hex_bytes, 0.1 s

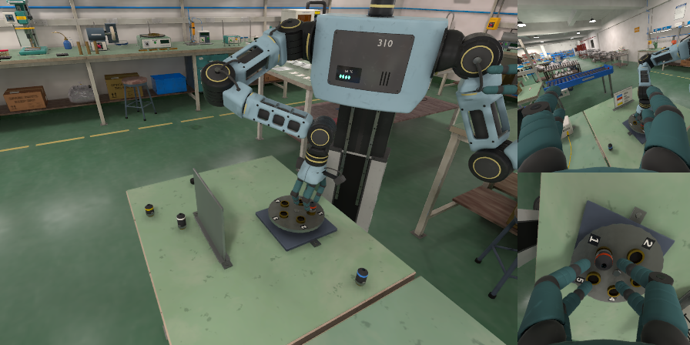R 151 513 708, -7 100 5, -63 0 -78, 34, tips 19 -25 131, 19 25 131, -19 25 131, -19 -25 131. L 452 120 513, -100 7 -2, -1 16 99, 112, tips 19 66 131, 19 -66 131, -19 -66 131, -19 66 131. Base. Camera 596, 1 51 86, 100 -2 0

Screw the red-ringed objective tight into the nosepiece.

80982D8077CB802584B1C800800800800800800800800800800800800800800800800800800000800800800800800800800800800800800800800800800
